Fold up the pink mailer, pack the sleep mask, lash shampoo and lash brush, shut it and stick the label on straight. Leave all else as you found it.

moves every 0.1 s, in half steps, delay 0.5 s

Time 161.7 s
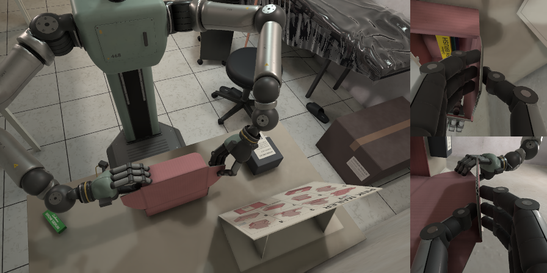C554 R467670330596498530495401510000t500492645i523510647m500510647r477510648e341654368 L524682345452582468546493412000t500508644i523494646m500493647r477491645e561608446

R462488487531500513500t500488500i500512499m500513499r500512498
R436492481i500511499m500509500r500508500
R415496476499498498500i500506499m500503500r500504500e469480514
R431496477482496495500i500500501
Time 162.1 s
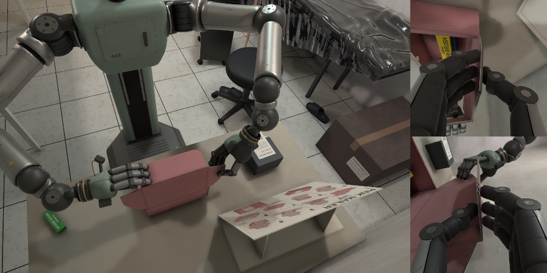C554 R467668330595501530507402484003t500491645i523512647m500511647r477511648e341653368 L524682345452582468546493412000t500508644i523494646m500493647r477491645e561607446

R463496482471492496500i500497500
R485498486467488498500
R492498488465486502500i500498500
R493496493463484503500
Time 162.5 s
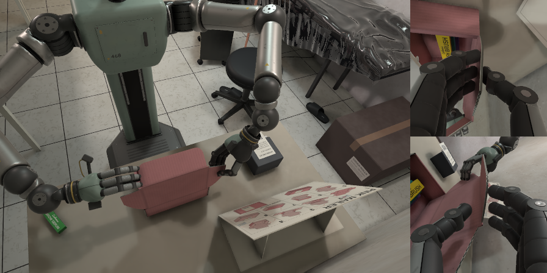C554 R456667326595503530513406468025t500480645i523523646m500522646r477521646e335650370 L525682345452582468547493412000t500508644i523494646m500493646r477491645e561607446

R492494496465484502500
R493496497466486504500
R496496498466486504500
R498496497466486504500
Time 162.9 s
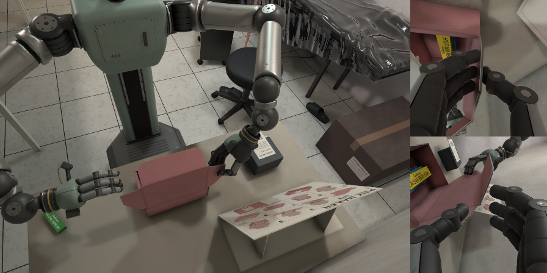C554 R448667322593509536513401492026t500478645i523522646m500521646r477521646e336643368 L525682345452582468547493412000t500508644i523494646m500493646r477491645e561607446

R498496497465486505500
R496496498466484507500
R494496499467484505500
R497496499466484504500
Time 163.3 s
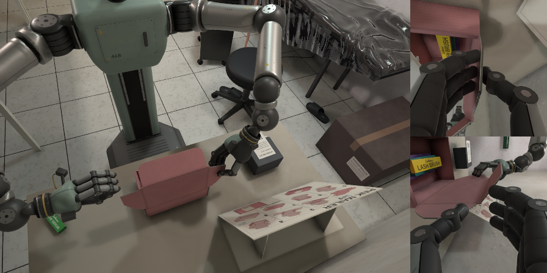C554 R446666321589520542514402516026t500478645i523521647m500521646r477521646e341633365 L525682345452582468547493412000t500508644i523494646m500493646r477491645e561607446

R498496501465486505500
R498496501466486507500
R498496501467486505500
R498496501467484505500
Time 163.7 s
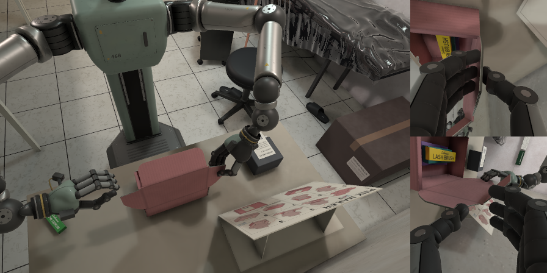C554 R446666319583534545514411543026t500478645i523521647m500521646r477521646e346623363 L525682345452582468547493412000t500508644i523494646m500493646r477491645e561607446

R497496499466484507500
R500496500465486505500
R499496503466486504500
R498496501467486505500e517474503
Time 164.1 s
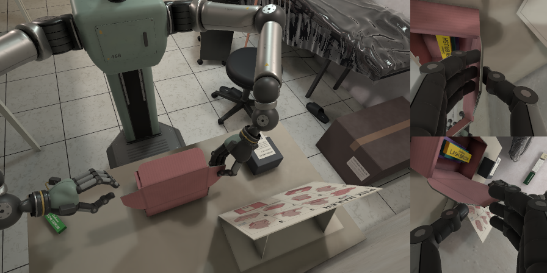C554 R445666319576548543510425566026t500478645i523521647m500521646r477521646e349612364 L525682345452582468546493412000t500508644i523494646m500493646r477491645e561607446

R498496501466486507500
R498498501466486507500e509482503
R499496503466484507500e507488503
R499498503467484505500e504494502
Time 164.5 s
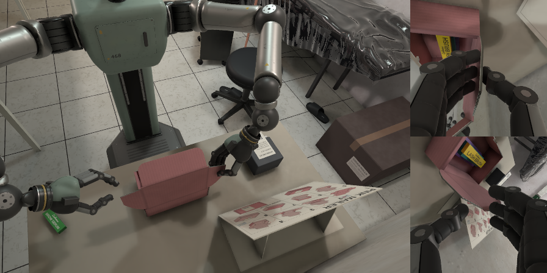C554 R445666318570561537504445584026t500478645i523521647m500521646r477521646e351603365 L525682345452582468546493412000t500508644i523494646m500493646r477491645e561607446

R501496502467486505500e501496502
R501496502466486507500e501494502
R504502502468486507500e500498500
R517522503476490504500
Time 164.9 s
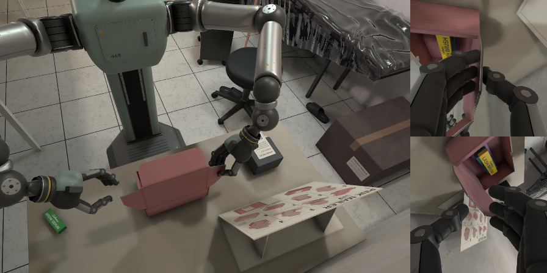C554 R445666318564573526496469595026t500478645i523521647m500521646r477521646e352599367 L525682345452582468546493412000t500508644i523494646m500493646r477491645e561607446

R529540504485494503500
R522530504
hold
Lt500480490i500512494r500511495
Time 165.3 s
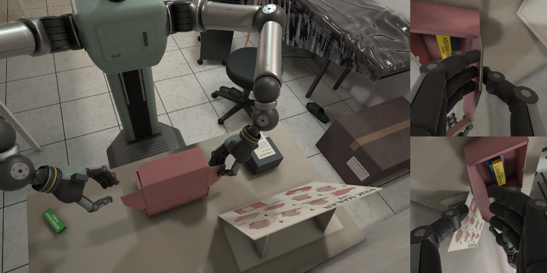C554 R445666317557581512485496599026t500478645i523521647m500521646r477521646e350598368 L525682345452582468546493412000t500508644i523494646m500493646r477491645e561607446

hold
hold
hold
R513518501496498498500t500501500i500498500m500498500r500498500
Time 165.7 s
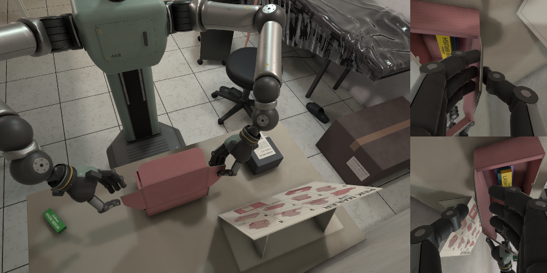C554 R449672318556583508482502598026t500478645i523521647m500521646r477521646e353600366 L525682345452582468546493412000t500508644i523494646m500493646r477491645e561607446

R526536502491496497500t500503499m500499500r500499500
R529542504489496495500t500501500i500499500
R527538504489498495500t500503500i500497500m500497500r500497500
R515522504t500505498i500497499
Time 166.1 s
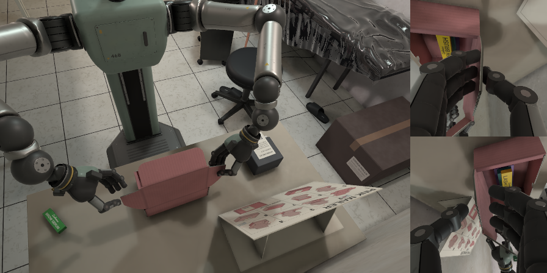C554 R449672318556582508482502598026t500478645i523521647m500521646r477521646e352600366 L525682345452582468547493412000t500508644i523494646m500493646r477491645e561607446

R505506504t500513495i500493498m500494498r500493498
R499498503t500501500i500499500m500499500r500499500
Rt500500501i500499500r500499500
Rt500505499i500496499m500496499r500496499
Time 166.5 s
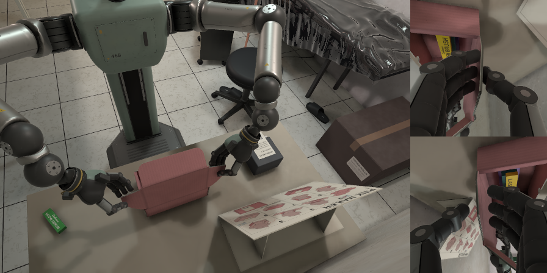C554 R454680318558581505480508598023t500479644i523520647m500520646r477520646e354604364 L525682345452582468547493412000t500508644i523494646m500493646r477491645e561607446

Rt500499502i500499501m500499501r500499501
Rt500501502i500497501m500497501r500497501
Rt500500502i500498501m500498501r500498501
Rt500503501i500496500m500496500r500496500
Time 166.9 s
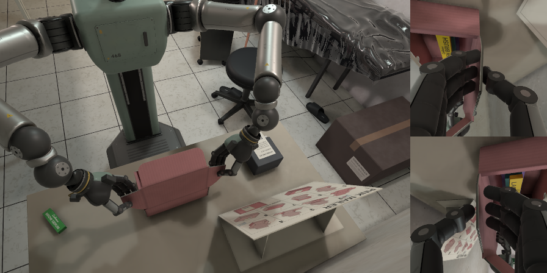C554 R456682318558581503480510597013t500486642i523515646m500516645r477516646e354605364 L525682345452582468547493412000t500508644i523494646m500493646r477491645e561607446

Rt500504500i500495500m500495500r500495500
Rt500505500i500495500
Rt500505500i500495500m500496500r500495500
Rt500505500i500495500m500495500r500495500
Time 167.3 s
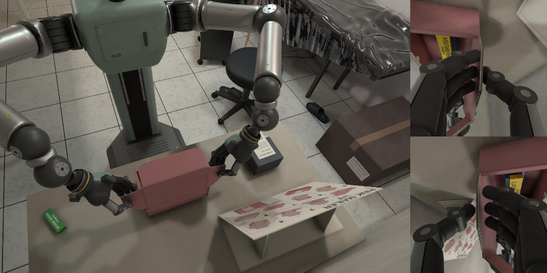C554 R456682318558581503480510597011t500486644i523513646m500515646r477514646e354605364 L525682345452582468547493412000t500508644i523494646m500493646r477491645e561607446

Rt500499500i500500499m500495500r500500499
Rt500505498i500497499m500498499r500497499
Rt500515492i500492496m500494496r500492496
Rt500524487i500488495m500490495r500487495
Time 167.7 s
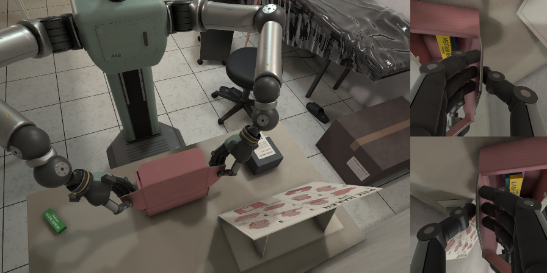C554 R456682318558581503480510597002t500490645i523508647m500510647r477510647e354605364 L525682345452582468547493412000t500508644i523494646m500493646r477491645e561607446

Rt500525485i500487494m500488494r500487494
Rt500523486
R499498503500502500500r500487494 L498498504500498500500
R498498508504514499500 L494500509497486499500
R497498517510528500500 L491500516496472501500
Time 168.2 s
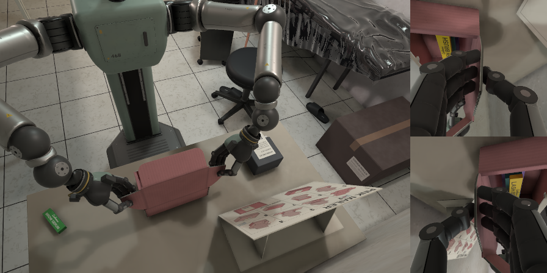C554 R456682318558581503480510597000t500491645i523507646m500507646r477508646e354605364 L525682345452582468547493412000t500508644i523494646m500493646r477491645e561607446

R499498523512534499500 L489498520499464503500
R500498522513536498500 L487498516505464507500e512506521
R502500521513534498500 L485500513507466510500
R505500518513534498500 L484500511508466512500
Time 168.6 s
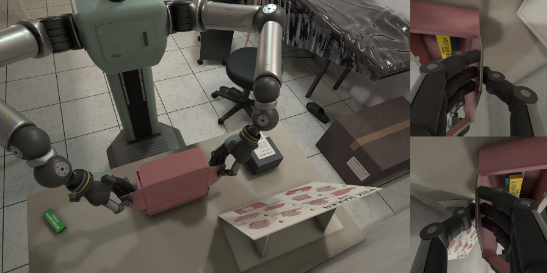C554 R456682318558581503482510598000t500492644i523507646m500507646r477508646e353605364 L524682345453582467548493413000t500508644i523494646m500493646r477491645e562608448

R507500522514534495500 L484500511508468512500
R507500522514534493500 L481500511508468512500
R509500520513534494500 L480500509506468513500
R512500518511534495500 L478500507505468514500
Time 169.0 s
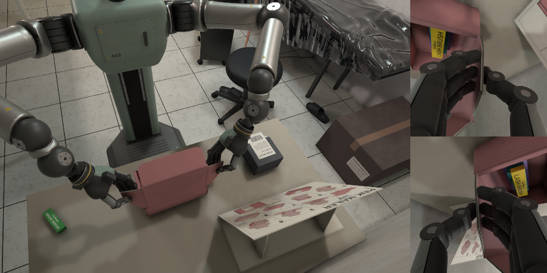C554 R455682322559581495508500600000t500492644i523506646m500507646r477508646e349607365 L523682348460581457569496428000t500508644i523495646m500493646r477491645e566610455

R515500519508534494500 L478500507505466514500
R515500519507534495500 L479500505503466512500
R514500517504536495500 L478500503502466511500e497500492
R514500517502536496500 L478500503502466506500e494494487
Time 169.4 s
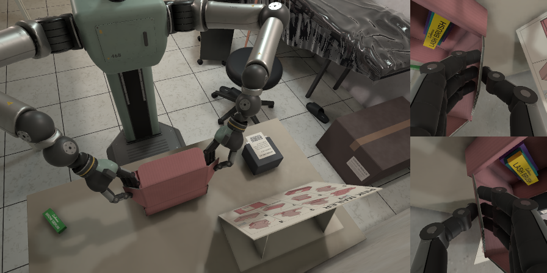C554 R456682325559580488533489594000t500493644i523506646m500507646r477508646e346609366 L520682350465580452585506448000t500508644i523495646m500493646r477491645e568612458

R514500517501536497500t500522488i500485493e529488492 L477500501501466504500e493494483
R514500517501536497500e535484491 L477500501498464504500
R514500517499536496500e541486489 L478500500498464504500
R513502515497534495500 L478500500498466504500
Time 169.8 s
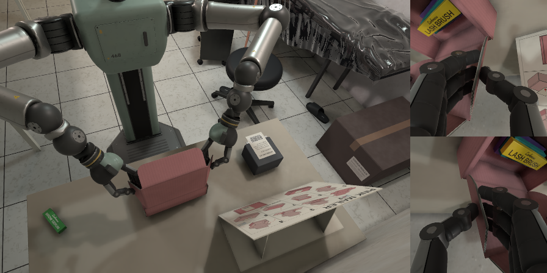C554 R458682328557579477557482581000t500493644i523507647m500507646r477507646e346610365 L517682352471579446595516472000t500508644i523494646m500493646r477491645e568613459

R512506518491530494500 L478502500497464502500
R510512522484524491500 L479502502494466502500
R504518527477512487500 L480506506486472497500
R497524531469502483500 L477510513479478495500
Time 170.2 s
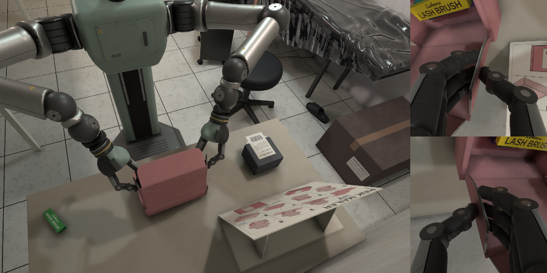C554 R461682330550577461578479559000t500493644i523508647m500507646r477507646e352607364 L513682352486578439598519502000t500508644i523494646m500493646r477492645e567612455

R491530533466494482500e474554494 L479514519473490492500i500514492
R490530531468492485500e461560500 L483516521469500490500
R495526525476494490500t500521488i500483492r500490495e461564503 L486516519475504493500
R500520517483494492500e465558502 L492512513483504497500
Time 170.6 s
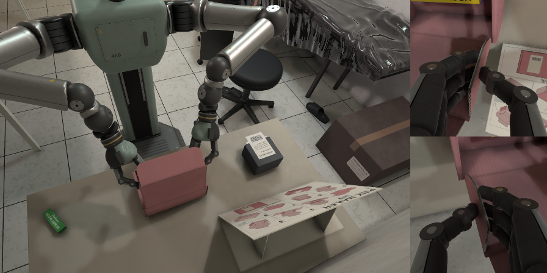C554 R462683333546571446586479546000t500493644i523508647m500507646r477507646e359608362 L510683352499575434595521523000t500508644i523494646m500493646r477492645e563610448

R500518514487494495500e468550507 L492510510486504497500
R500518514487494495500e484548501 L491508508488506496500i500516492r500508497
R499516513487494495500e499544498 L492508510488504496500
R500516510487492495500e513542494 L490510510488506496500e515542526
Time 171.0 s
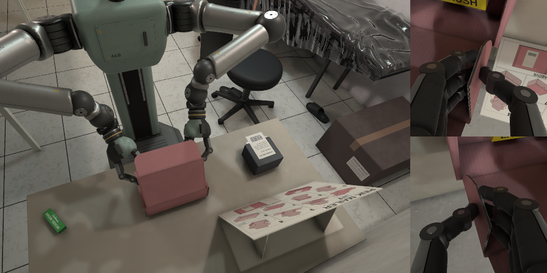C554 R460688338555550433583480552000t500493644i523508647m500507646r477506646e352619361 L507686355509560421595520525000t500508644i523493647m500493646r477493644e564617448

R498516508485492496500e523546491 L491512508488506496500e515550529
R498518508483494497500e525558495 L491514508488506496500i500517491r500507497e515546526
R498518508485494496500e519560496 L488514508488508496500e505540511
R497520507484494494500e516562501 L492514510487508495500e499540503
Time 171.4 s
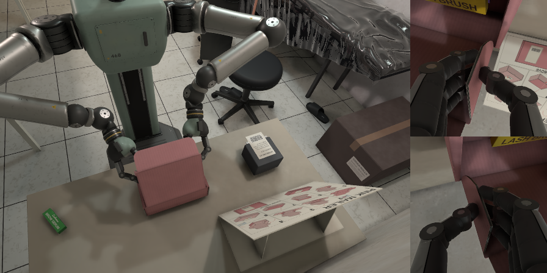C554 R460691340558540429581481556000t500493644i523509647m500507646r477506646e347629362 L506689357509551414596520521000t500508644i523492647m500493646r477493644e567623453

R497522507481492494500t500520489i500482491m500487494e507566507 L494514509485508493500e496548491
R497524507478492496500e499568513 L496518508483508492500t500481490i500518490
R497526507478492496500e497566517 L497520509482508491500
R499520506483494497500e497546514 L495522511478508489500e484570491
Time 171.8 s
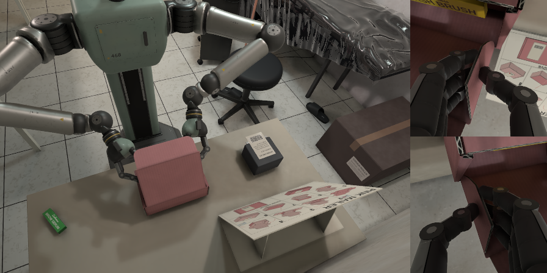C554 R459693342563530428578484561000t500493644i523508647m500508646r477506646e350640361 L505691359508541409597519517000t500508644i523492647m500493646r477494644e570633458

L492526510473512485500e485582506
L495524511475510485500e489566512
R503502505 L495512506487506492500e493534507
Le497508499
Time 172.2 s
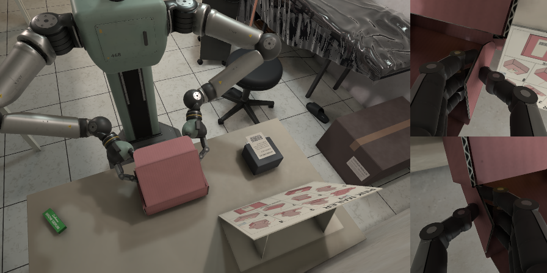C554 R458696342567518428575488566000t500493643i523508647m500508646r477507646e350654364 L505694361506530405598516512000t500508644i523492647m500493646r477493645e568644455

hold
hold
Rt500510496i500491496m500493497r500494498
Rt500501500i500499500m500499500r500499500e492502503
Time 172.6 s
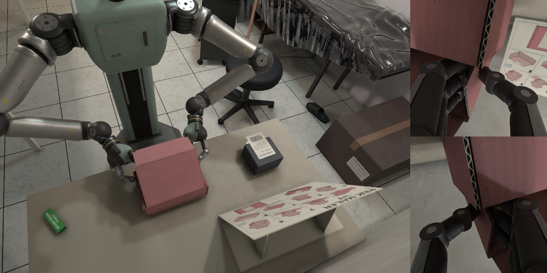C554 R457698342568514428574491567000t500493643i523508647m500508646r477507646e350657365 L506698362503514401599509505000t500508644i523493647m500493646r477492645e566657457

Rt500499500i500501500m500501500r500501500
L494504502
R501496502t500500499i500500499m500501499r500501499
Rt500500499i500501499r500502500
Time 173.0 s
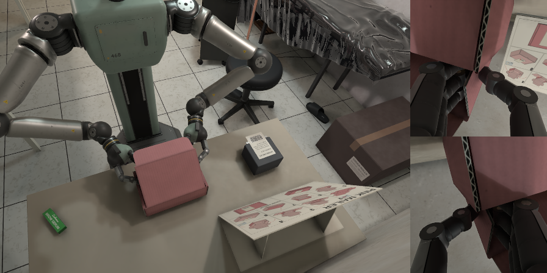C554 R457698343568513428574491567000t500492644i523509648m500508647r477507646e350657365 L506698363503513401599509504000t500508644i523493646m500493646r477492645e566657457

Rt500496499i500505499m500505500r500505500
Rt500492500i500508499m500507500r500507501
Rt500491500i500506499r500506500 Li500516491r500510495
Rt500492501i500503500
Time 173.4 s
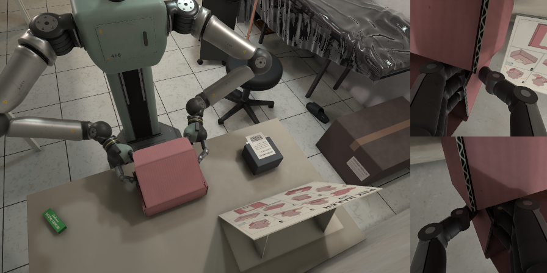C554 R458699343568514428573491567002t500490644i523510648m500509647r477508646e349657365 L505698363503513401599509504000t500507644i523494646m500493647r477491646e566657457

Rt500494500r500502500
Rt500496500
Rt500498500i500499500
Rt500501501e492506506
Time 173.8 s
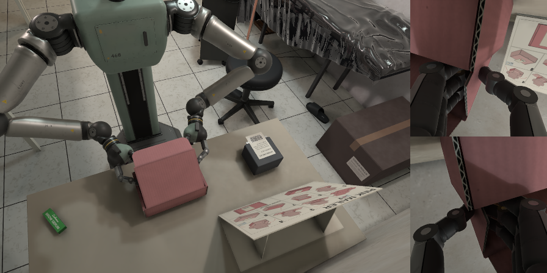C554 R458698343568514428573491568014t500483644i523516646m500515646r477514646e349657365 L505698363503513401600509504000t500507644i523494646m500493647r477491646e566657457

R495494513500496500500t500503501e475514517
R484490537500490500500t500504500r500501500e453514527
R476488550499484498500t500505500e436508537
R472488551499480498500t500505499e421496544
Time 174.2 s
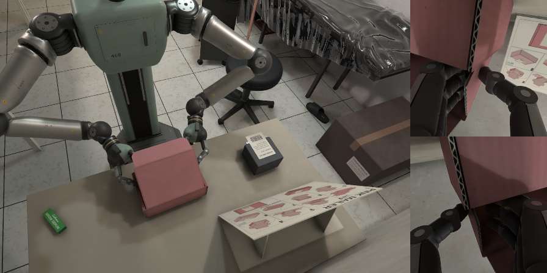C554 R458698343568514428573491568021t500477644i523517647m500516646r477516646e349657365 L505698363503513401600509504000t500507644i523494646m500493647r477491646e566657457

R459492533499476498500t500501499i500504500m500504500r500504500e409468551 Lt500482491i500515492r500512494
R439494503497470499500e390434566
R422494481500466500500t500498500i500503500e387418582
R414490467502466499500t500498500
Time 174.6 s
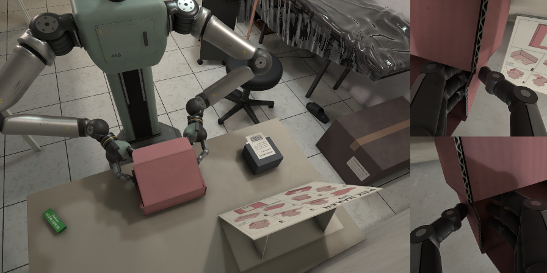C554 R455697349573514433569491572020t500478645i523516647m500516646r477516646e339660371 L505698363503513401600509504000t500507644i523494646m500493646r477491646e566657457

R431484470512470497500
R468478485524478493500
R497474495532486493500
R504476499535492495500
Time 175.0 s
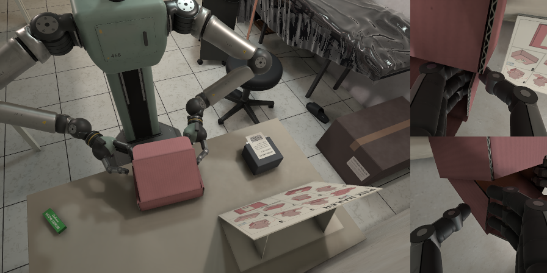C554 R443695351585513449552492585023t500480645i523520647m500520646r477520646e317648385 L505698363502513401600509504000t500507644i523495645m500493646r477491646e566657457

R504478499537496497500t500498500i500502500m500501500r500502500
R506478501538500496500
R507480503537500497500
R507480503538500498500
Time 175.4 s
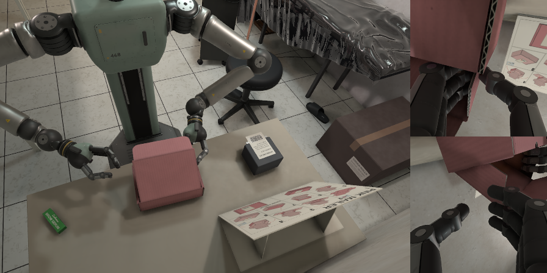C554 R435691348593516468535473590024t500479645i523520647m500520646r477520646e307640395 L505698363502513401600509504000t500508644i523495645m500493646r477491646e566657457

R507480503538502498500
R507480503538504498500
R508480502538504498500
R509484503539504500500 Li500514493
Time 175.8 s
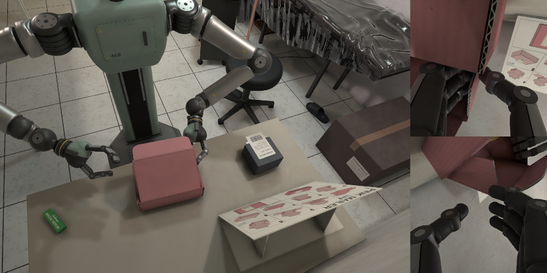C554 R436686348594522474534448578026t500477645i523522647m500521646r477522646e306637397 L505698363503513401600509504000t500508644i523495645m500493646r477491646e566657457

R509484503537504501500
R509482503536504500500
R509482503536504500500t500498500i500501500m500502500r500501500
R509484503539504500500
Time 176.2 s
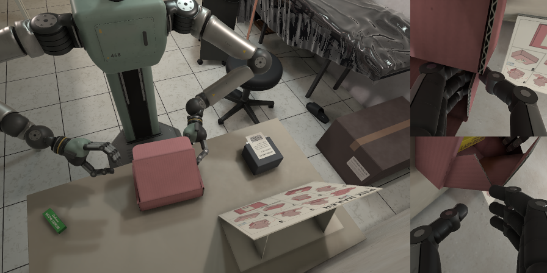C554 R437683348594527478535429562027t500477645i523522647m500521646r477522646e306636397 L505698363503513401600509504000t500508644i523495645m500493646r477491646e566657457

R509484503540504502500i500501500
R511484502537506501500i500501500
R512484504537506501500
R513484505537506501500
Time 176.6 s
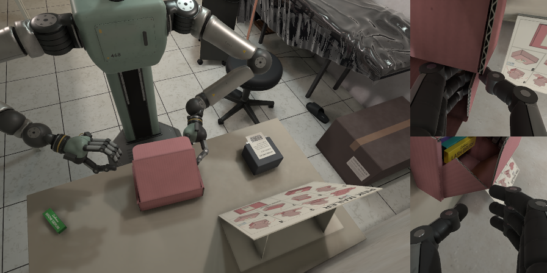C554 R439679348593533484536414535028t500476645i523522647m500522646r477522646e307635395 L505698363503513401600509504000t500508644i523495646m500493646r477491646e566657457

R515484504538506503500
R515484504536506502500e517488479 Le499502498
R516484506536506502500
R519482506536506502500
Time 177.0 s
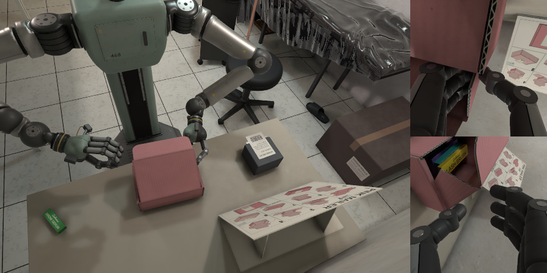C554 R441677349592537490538408511030t500475645i523523647m500523646r477523646e309634392 L505698363503513401600509504000t500508644i523495646m500493646r477491646e566657457

R525484507538506503500t500497500i500503500m500503500r500503500
R530484508538506503500
R545486516534506503500t500498500
R565488521527504504500
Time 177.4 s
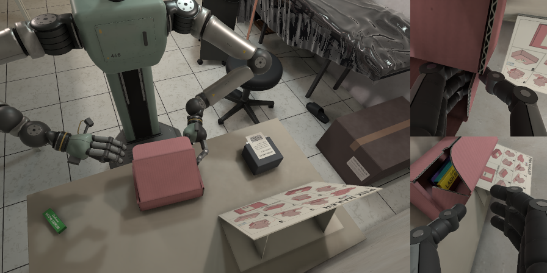C554 R445673350591540498539410479030t500475645i523523647m500523646r477523646e312632388 L505698363503513401600509504000t500508644i523494646m500493646r477491646e566657457

R584494530518502502500
R594502538507502500500e567496442
R577502535e562498455
R534500518e527498479
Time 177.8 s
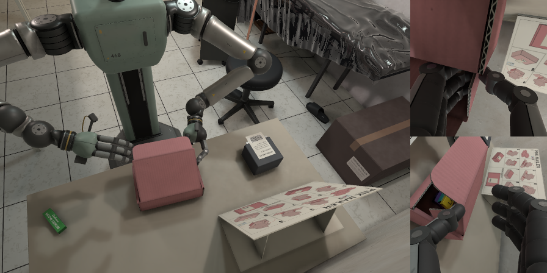C554 R453670352590542505540420455035t500473645i523526647m500526646r477525646e317631382 L505698363503513401600509504000t500508644i523495646m500493646r477491646e566657457

R506500505
Lt500483491i500513493m500515493r500513493
hold
hold
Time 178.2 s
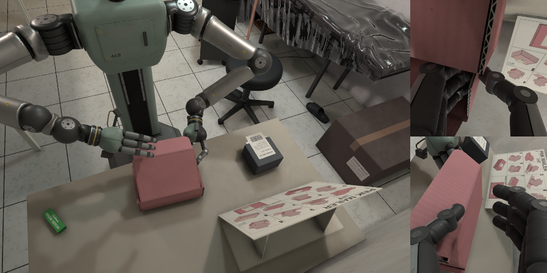C554 R470670359590542507540423450036t500473645i523526647m500526646r477526646e331630371 L505698363502513401600509504000t500507644i523494646m500493646r477491646e566657457

R501510519500510500500
R500524536500520500500 Lt500487494i500510495m500511495r500510496
R498536536500518500500 L499500503500504500500t500495499i500503499m500504499r500503499e506498508
R497538524 L498500501500506500500t500501500i500499500m500499500r500499500e511498519
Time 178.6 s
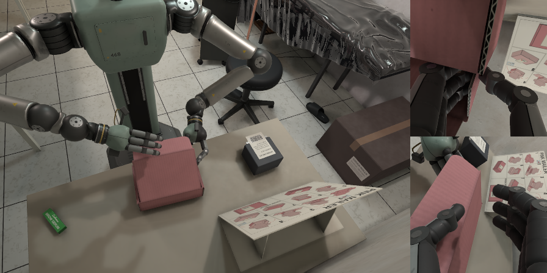C554 R471670359590542507540423450036t500473645i523526647m500526646r477526646e332630370 L505698363502513401600509504000t500508644i523494646m500493646r477491645e565657457

R496524512500502500500 L498500501500508500500e510496522
R499508506 L500498500500508500500t500501499i500500499m500499499e509492520
Rt500497501 L498496501500508500500i500499499r500499499e509492520
Rt500496501 L498496501500508500500t500503500i500497500m500497500r500497500e509492520
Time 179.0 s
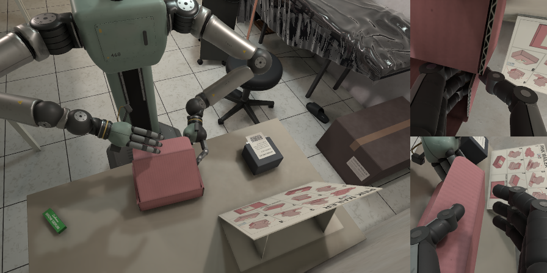C554 R471675364591542497534423446035t500473645i523526647m500526646r477526646e331633371 L505698363501513401600509503000t500508644i523494646m500492647r477490646e566657458

Rt500495501 L498496501500508500500t500508500i500492500m500493500r500492500e509492520
L499496506500508500500t500509501i500492501m500493500r500490501e509494523
Rt500494502 L493492525501512502500r500490501e512498545
Rt500494502 L487486545501514502500t500503501r500493501e516492559
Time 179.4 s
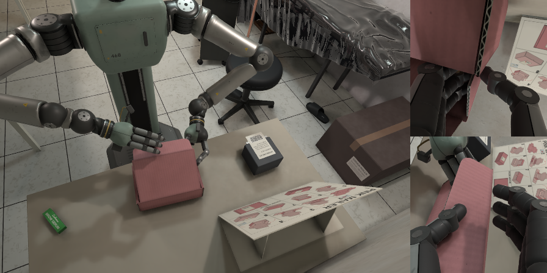C554 R471678365591542497533423446033t500475644i523526647m500526646r477526646e330635371 L505699362496513401600508497001t500510644i523492646m500491646r477489645e568656462

Rt500493502 L490486556500518500500r500495501e517486571
Rt500492502 L496488554498524501500t500502500i500496500m500497500r500494501e518474580
L524490549499528503500t500505499i500493500m500493500r500491500
Rt500491502 L556490539501532502500t500501499i500497500m500497500r500494500
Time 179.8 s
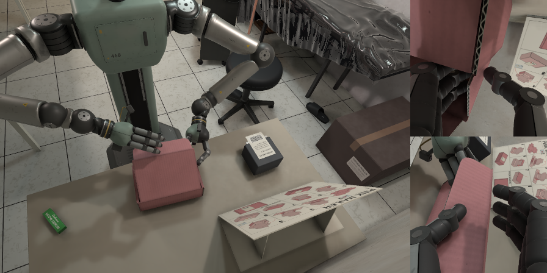C554 R471678366591542497534423445033t500475644i523526647m500526646r477526646e330634371 L504698365488514402599508489017t500519645i523485646m500484646r477479646e570656469

L582490528503534501500t500503499i500496500m500496500r500493500
Rt500494501 L590486518507530503500t500505500i500494500m500495500r500492500
L565476499518516505500t500509500i500490500m500490500r500489500
Rt500500499 L529470482531502506500t500508500i500490500m500490500r500493500
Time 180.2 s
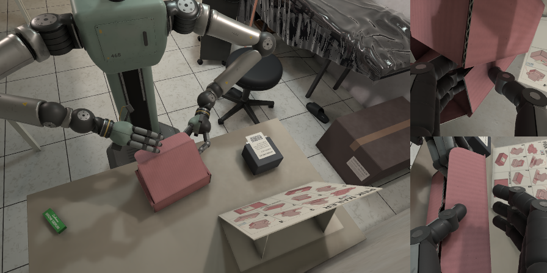C554 R471678366591542497534423445035t500473645i523526647m500526646r477526646e330634371 L506696376471512405596508472026t500523645i523480646m500479647r477473647e574650486

Rt500504499 L506470477537492504500i500495500m500494500r500501500
Rt500505499 L501472480536488502500i500498500m500499500r500505500
L496474483536486502500r500506500
L493474483536486502500r500504500
